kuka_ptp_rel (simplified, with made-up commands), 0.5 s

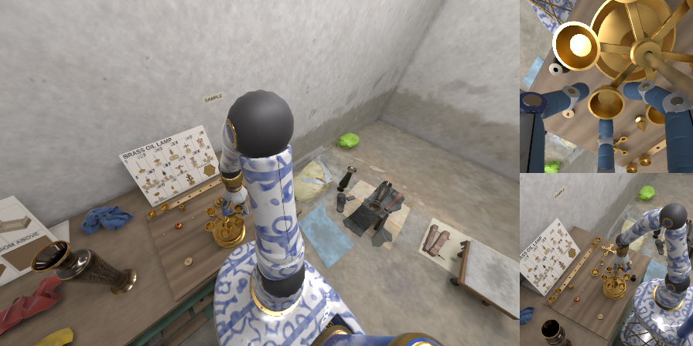R joints 16 15 6 135 -4 31 -14, 367 -55 165, -1 0 -100, 99 14 -1, 45, tips 0 -30 146, 27 15 146, -27 15 147. Torso joints 584. Base. Camera 3 104 826, 53 -40 -75, -60 -80 0

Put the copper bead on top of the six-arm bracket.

PTP_REL {A1 1.52, A2 -3.09, A3 0.05, A4 -1.82, A5 1.05, A6 4.89, A7 -2.43}
GRIP(47.2)
SET_thumb({thumb_x 0.0, thumb_y -0.9, thumb_z 0.1})
